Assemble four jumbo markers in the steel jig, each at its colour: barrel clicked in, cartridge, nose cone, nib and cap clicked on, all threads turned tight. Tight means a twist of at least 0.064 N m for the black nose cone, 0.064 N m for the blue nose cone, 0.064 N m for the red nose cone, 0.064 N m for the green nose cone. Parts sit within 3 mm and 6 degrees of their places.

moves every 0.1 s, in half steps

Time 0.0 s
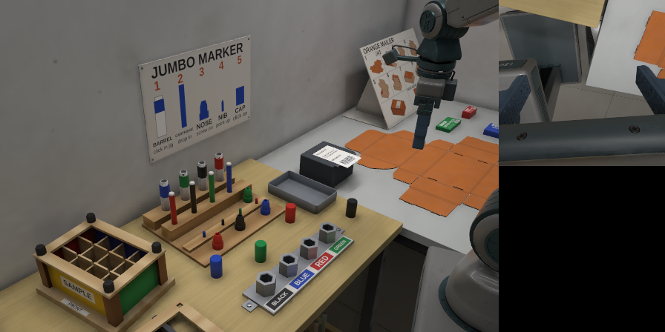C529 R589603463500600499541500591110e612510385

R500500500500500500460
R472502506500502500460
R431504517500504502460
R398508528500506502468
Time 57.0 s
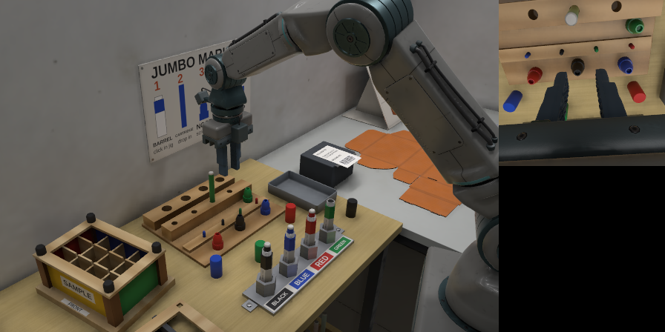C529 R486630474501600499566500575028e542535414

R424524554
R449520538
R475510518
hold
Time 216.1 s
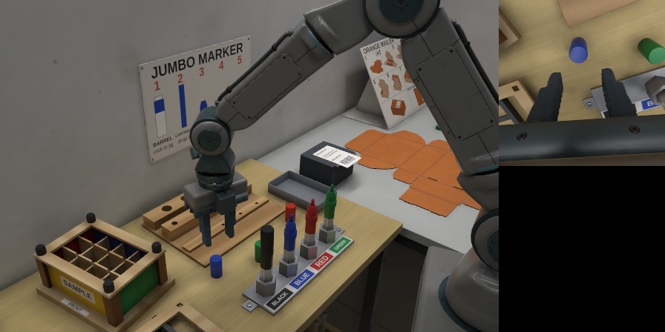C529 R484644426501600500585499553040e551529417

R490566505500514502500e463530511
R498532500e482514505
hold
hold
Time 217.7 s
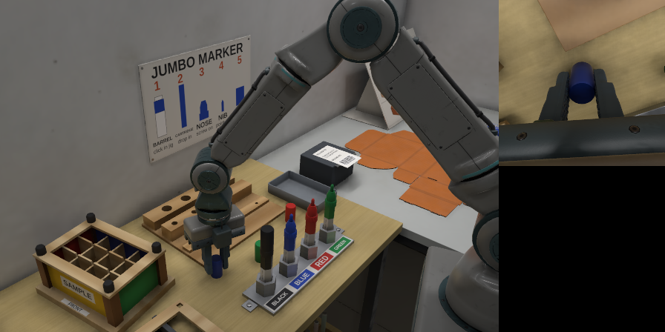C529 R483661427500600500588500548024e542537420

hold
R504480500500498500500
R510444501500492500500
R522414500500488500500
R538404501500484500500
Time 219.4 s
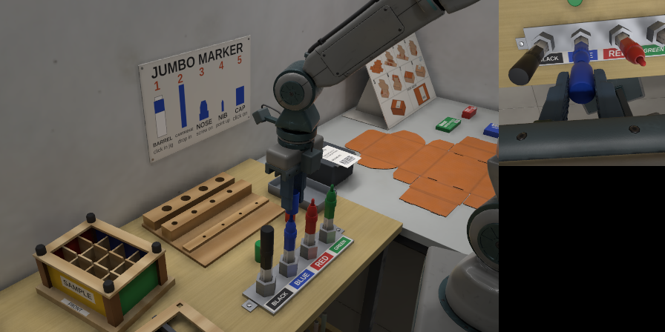C529 R520622427500600500566500575024e585511399

hold
hold
R498514500
R500530500
R500538500
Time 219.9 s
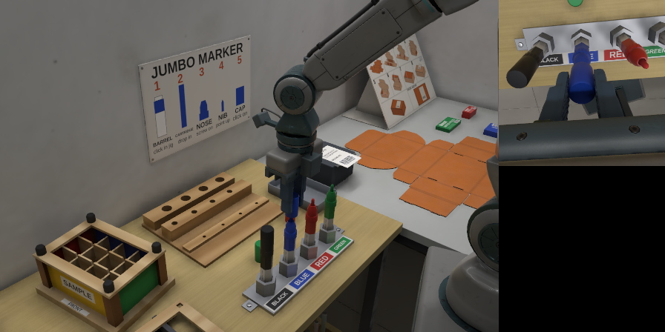C529 R520623427500600500566500575024e584511401

R500536498
R500528498
R500520500
R500510500
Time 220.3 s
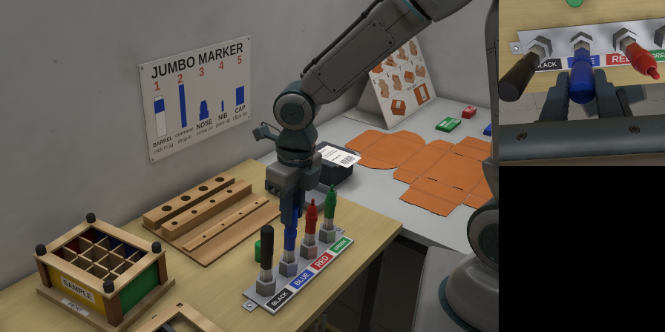C529 R520630427500600500566500575024e581512404

hold
R500500500
hold
hold
R500506500
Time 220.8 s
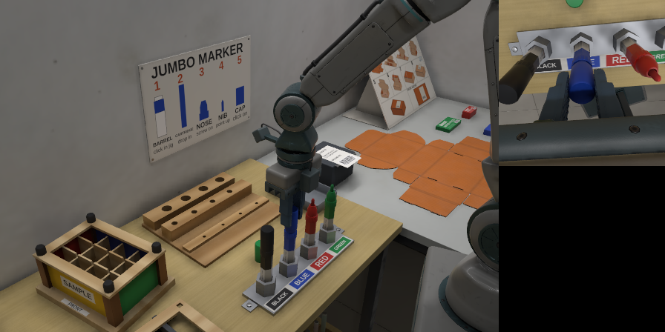C529 R520631427500600500566500575024e581513404

R500512500
R498520502
R498524502
R500522500
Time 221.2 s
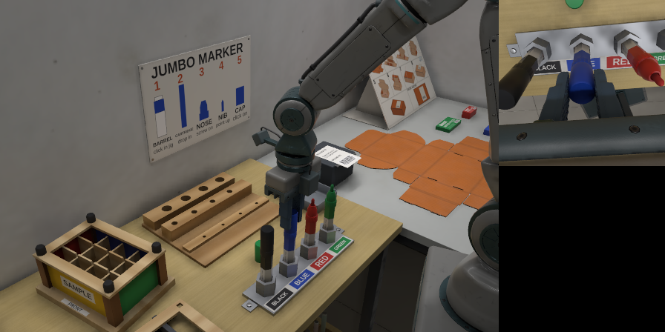C529 R520633427500600500566500575024e579513406

R500522500
hold
hold
R500508500
R500498500
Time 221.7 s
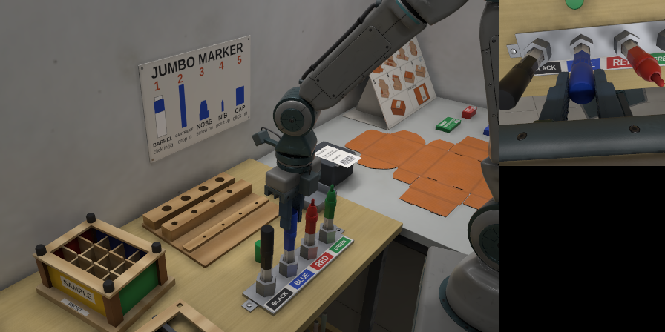C529 R520633427500600500566500575024e579513405

R500496500
hold
hold
R500496500500500500516
hold
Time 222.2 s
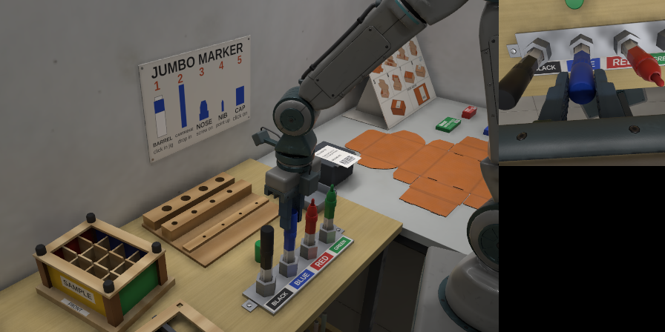C529 R520633427500600500566500575038e580513405

hold
hold
R500482500
R502448500
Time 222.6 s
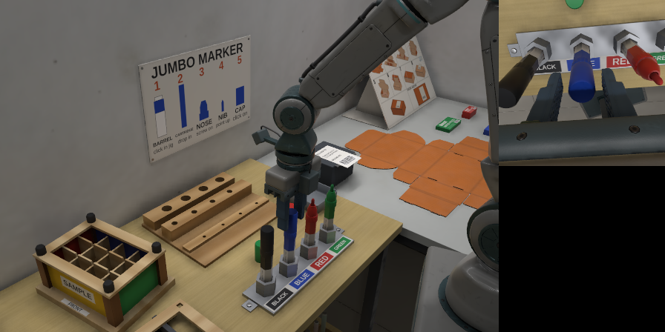C529 R520631427500600500566500575040e580513404

R503426518500504500500
R506432548500512500500
R506464580500516500500
R510502598500518498500
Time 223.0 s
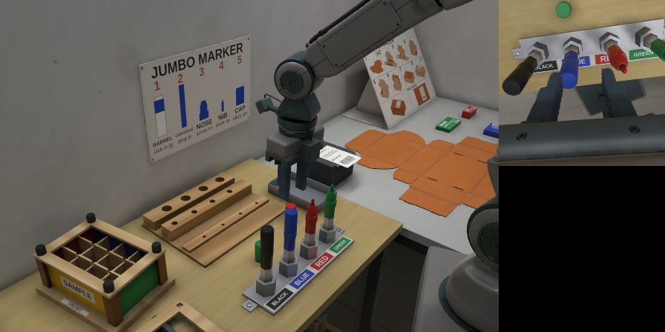C529 R521619433500600500570500571040e585511401

R510534604500516498500e475520568
R508552602500516500500
R508562596500518502500
R509568590500518500500
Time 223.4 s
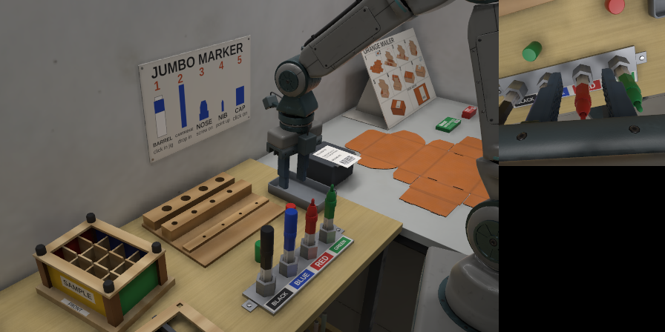C529 R523628456500600500579500561040e580516416

R506576582500516500500
R508584576502516500500
R507584560502516500500
R503580540502514500500
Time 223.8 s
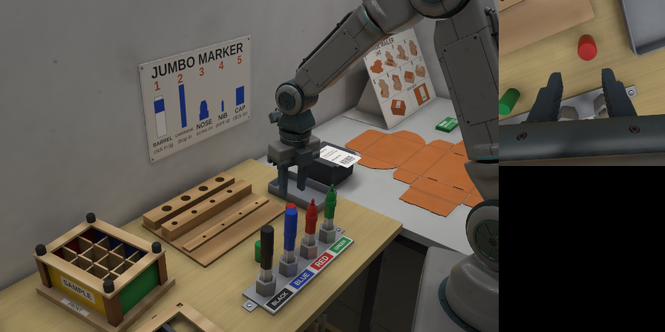C529 R525644472501600500586500552040e573524431

R502560520500510500500
R501530508
hold
hold
